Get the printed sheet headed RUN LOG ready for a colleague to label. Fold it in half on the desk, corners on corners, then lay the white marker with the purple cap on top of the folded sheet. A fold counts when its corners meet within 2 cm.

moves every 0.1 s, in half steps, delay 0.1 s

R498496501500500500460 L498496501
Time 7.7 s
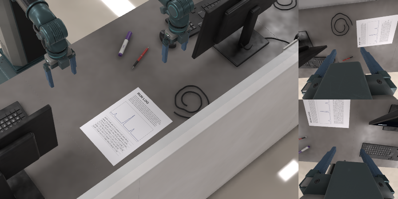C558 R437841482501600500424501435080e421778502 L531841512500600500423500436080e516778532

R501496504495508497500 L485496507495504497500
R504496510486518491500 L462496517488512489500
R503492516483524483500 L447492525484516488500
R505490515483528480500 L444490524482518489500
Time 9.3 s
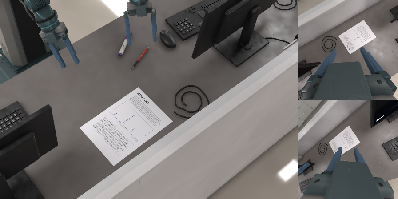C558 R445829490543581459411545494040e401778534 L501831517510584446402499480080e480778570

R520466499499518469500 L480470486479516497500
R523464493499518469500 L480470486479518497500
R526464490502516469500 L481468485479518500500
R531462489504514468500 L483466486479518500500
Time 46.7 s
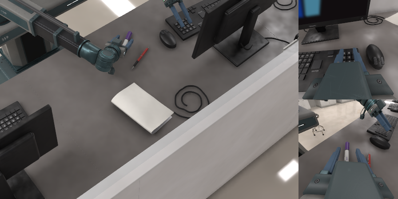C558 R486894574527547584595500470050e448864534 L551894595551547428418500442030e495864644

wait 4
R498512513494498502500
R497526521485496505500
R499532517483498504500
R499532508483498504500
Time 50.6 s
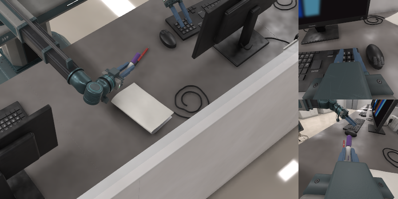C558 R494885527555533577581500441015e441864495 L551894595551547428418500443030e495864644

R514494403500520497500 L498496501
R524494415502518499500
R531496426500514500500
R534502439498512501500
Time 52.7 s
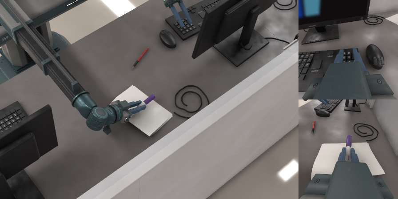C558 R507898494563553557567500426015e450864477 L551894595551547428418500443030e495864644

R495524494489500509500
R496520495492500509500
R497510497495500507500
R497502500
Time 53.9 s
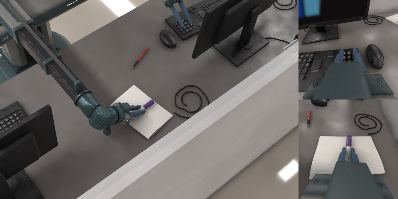C558 R506903492559560553567500426015e452864477 L551894595551547428418500443030e495864644

hold
hold
hold
hold
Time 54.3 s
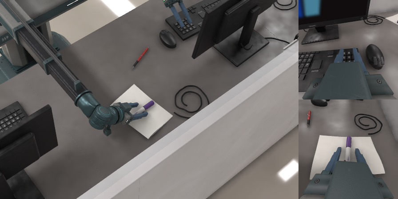C558 R506903492559560553567500426045e452864477 L551894595551547428418500443030e495864644

hold
hold
R496486498503500495500
R492464494511500485500
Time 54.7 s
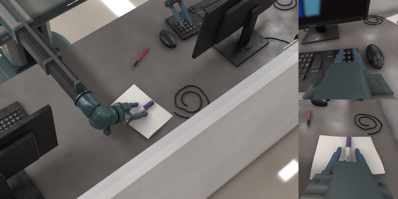C558 R506902492560559554567500426045e451864477 L551894595551547428418500443030e495864644

R483448493517500480500
R476438497522504476500
R466442506519512479500
R452456521512518484500
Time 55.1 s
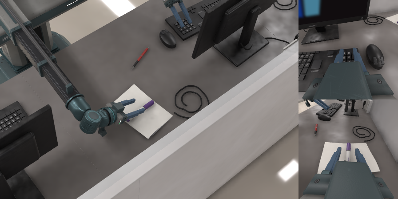C558 R502892491569543559565500424045e445864474 L551894595551547428418500443030e495864644

R444470533506526489500
R443484539503530495500
R443492539502532499500
R448496537500534500500
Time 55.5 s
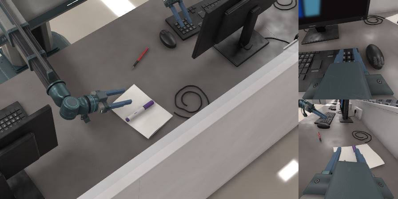C558 R489887499583535543545500411045e422864493 L551894595551547428418500443030e495864644

R450496540499534498500
R453496541499534498500
R456498541500534500500
R459498541500532500500
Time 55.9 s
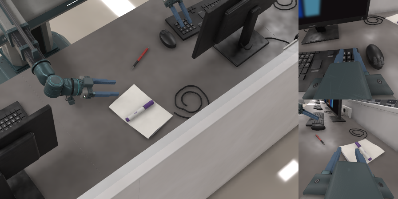C558 R478887508592535519521500402045e406864516 L551894595551547428418500443030e495864644

R463498537500532500500
R468498533500534500500
R480496523500526500500
R489496509
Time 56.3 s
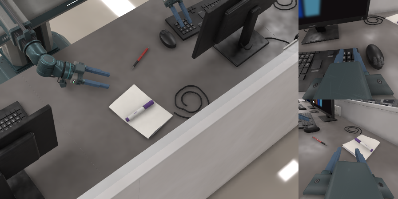C558 R472886515594535498498500400045e397864536 L551894595551547428418500443030e495864644

hold
R500498500
hold
hold
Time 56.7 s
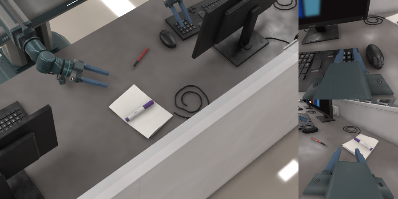C558 R472887515594535497497500400045e397864536 L551894595551547428418500443030e495864644

hold
hold
hold
hold
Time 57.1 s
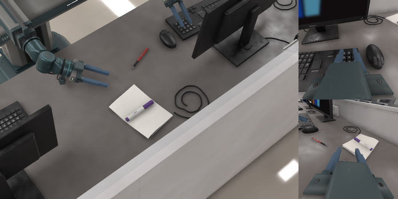C558 R472887515594535497497500400045e397864536 L551894595551547428418500443030e495864644

hold
hold
hold
hold
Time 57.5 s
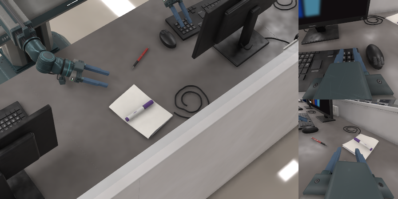C558 R472887515594535497497500400045e397864536 L551894595551547428418500443030e495864644

hold
hold
hold
hold
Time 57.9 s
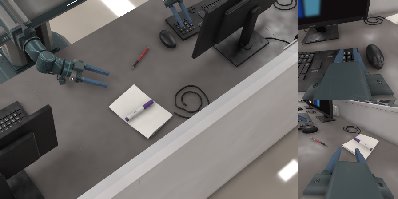C558 R472887515594535497497500400045e397864536 L551894595551547428418500443030e495864644

done
